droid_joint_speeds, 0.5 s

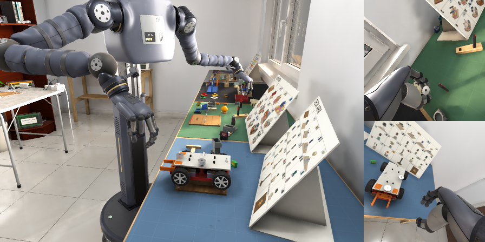R joints 9 69 -24 117 51 -53 24, 471 -331 942, 0 0 -100, 97 26 0, 36, tips 15 21 124, 24 72 125, 6 72 125, -10 40 66, -21 40 59. L joints -38 40 68 61 85 -70 -71, 129 739 848, 0 0 -100, -99 -10 0, 17, tips 14 -28 125, 24 -60 126, 6 -60 125, -9 -41 58, -21 -40 53. Torso joints 779. Base. Camera 996 -687 1216, -68 66 -33, 70 72 0

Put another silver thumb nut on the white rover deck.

[0.00, 0.00, 0.00, 0.00, 0.00, 0.00, 0.00, 0.63, 0.000, 0.000, 0.000, 0.000, 0.000, 0.000, 0.000, 0.000, 0.000, 0.000, 0.000, 0.000, 0.000, 0.000, 0.000, -0.10, -0.11, 0.03, 0.40, -0.04, -0.03, 0.25, 0.98, 0.000, 0.000, 0.000, 0.000, 0.000, 0.000, 0.000, 0.000, 0.000, -0.002, -0.001, -0.001, -0.001, -0.003, -0.002, 0.000, 0.000, 0.000, 0.000]
